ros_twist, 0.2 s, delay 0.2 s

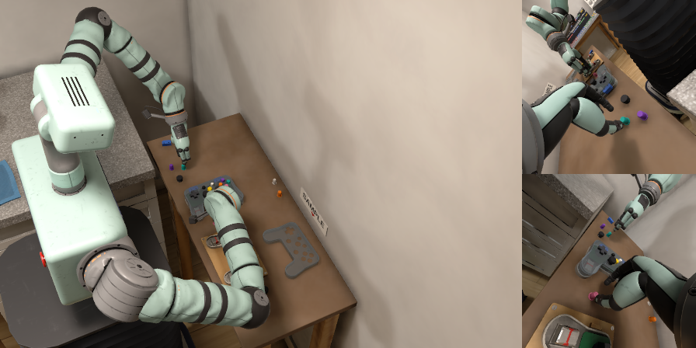R 349 87 46, 0 0 -100, 26 96 0, 12, tips 13 22 104, 13 57 106, 5 37 62. L 340 312 50, -1 0 -100, 0 100 0, 12, tips 13 -22 105, 12 -56 105, 5 -37 62. Base. Camera 4 -836 1452, 29 55 -78, 90 -43 3

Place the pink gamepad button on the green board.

right_twist: {linear: {x: 0.000, y: 0.000, z: 0.000}, angular: {x: 0.00, y: 0.00, z: 0.00}}
right_gripper: {position: 0.013}
right_thumb: {thumb_x: 0.000, thumb_y: 0.000, thumb_z: 0.000}
right_index: {index_x: 0.000, index_y: 0.000, index_z: 0.000}
right_middle: {middle_x: 0.000, middle_y: 0.000, middle_z: 0.000}
left_twist: {linear: {x: 0.000, y: 0.000, z: 0.000}, angular: {x: 0.00, y: 0.00, z: 0.00}}
left_gripper: {position: 0.012}
left_thumb: {thumb_x: 0.000, thumb_y: 0.000, thumb_z: 0.000}
left_index: {index_x: 0.000, index_y: 0.000, index_z: 0.000}
left_middle: {middle_x: 0.000, middle_y: 0.000, middle_z: 0.000}
cmd_vel: {linear: {x: 0.000, y: 0.000}, angular: {z: 0.00}}
